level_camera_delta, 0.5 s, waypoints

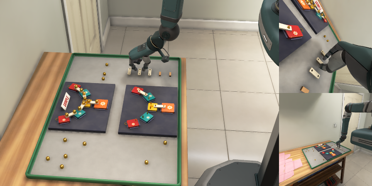R -8 910 1199, 2 97 24, -100 0 9, 8, tips 15 30 124, 15 63 125, 6 43 75. Base. Camera 945, -1 66 75, 100 1 0

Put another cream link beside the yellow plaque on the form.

R499511499500500500501t500500500i500500500m500500500 B500500500
